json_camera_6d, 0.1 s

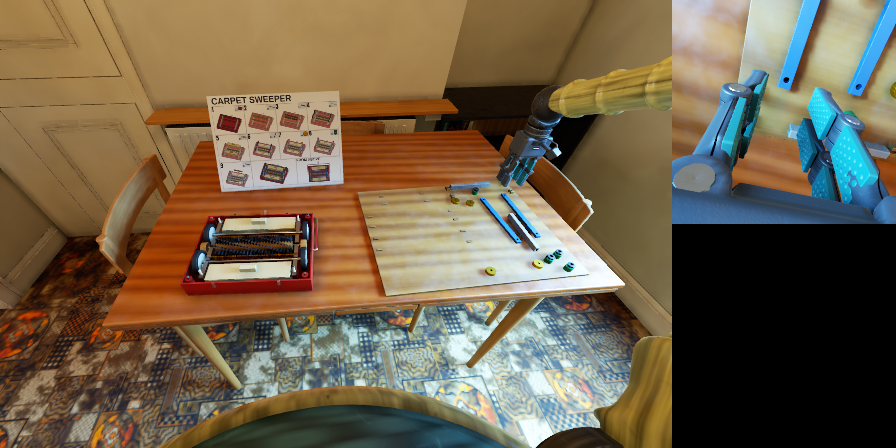R 556 -148 890, -2 71 70, -99 6 -8, 39. Base. Head -8 44. Camera 1373, 0 -71 -70
{"arm": {"position": [0.556, -0.148, 0.890], "rotation": [0.100, 0.700, -0.707, -0.995, 0.059, -0.082], "gripper": 0.039}, "base": [0.000, 0.000, 0.000], "head": [-0.148, 0.776]}

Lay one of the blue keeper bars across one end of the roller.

{"arm": {"position": [0.558, -0.145, 0.896], "rotation": [0.090, 0.705, -0.703, -0.996, 0.059, -0.069], "gripper": 0.039}, "base": [0.000, 0.000, 0.000], "head": [-0.148, 0.776]}
